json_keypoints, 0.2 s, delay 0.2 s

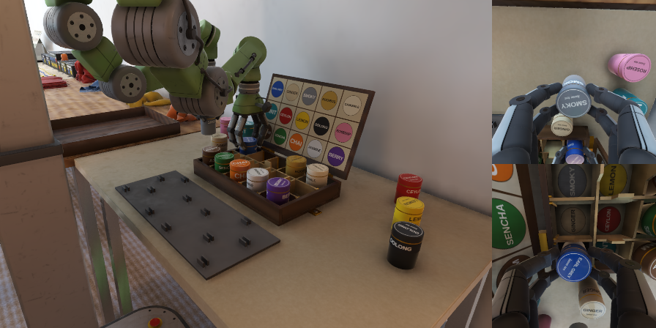R 460 36 849, 0 0 -100, -100 -1 0, 41, tips 18 -29 146, 18 29 146, -18 28 147, -18 -29 146. L 452 241 889, 0 0 -100, 100 1 0, 34, tips 19 25 146, 18 -25 146, -18 -26 146, -18 25 146. Base. Camera -155 -707 1189, 58 71 -39, 78 -63 1
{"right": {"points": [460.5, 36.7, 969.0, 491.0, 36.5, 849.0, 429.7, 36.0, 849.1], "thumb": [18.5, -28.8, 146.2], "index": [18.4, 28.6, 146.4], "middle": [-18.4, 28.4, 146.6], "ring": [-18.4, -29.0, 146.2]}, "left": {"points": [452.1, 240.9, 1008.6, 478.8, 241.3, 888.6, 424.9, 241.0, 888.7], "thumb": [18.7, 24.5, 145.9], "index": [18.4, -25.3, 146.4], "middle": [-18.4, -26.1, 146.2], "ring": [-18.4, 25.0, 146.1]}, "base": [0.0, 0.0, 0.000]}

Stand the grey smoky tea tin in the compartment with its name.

{"right": {"points": [460.7, 21.0, 1006.4, 495.1, 19.6, 886.4, 426.5, 21.9, 886.4], "thumb": [18.5, -33.1, 146.2], "index": [18.4, 32.9, 146.4], "middle": [-18.4, 32.7, 146.6], "ring": [-18.4, -33.3, 146.2]}, "left": {"points": [454.2, 196.5, 1052.8, 472.5, 196.7, 932.7, 434.4, 196.5, 933.0], "thumb": [18.7, 14.6, 142.8], "index": [18.4, -8.3, 141.4], "middle": [-18.4, -10.1, 141.2], "ring": [-18.4, 9.0, 141.1]}, "base": [-0.1, -0.1, 0.000]}
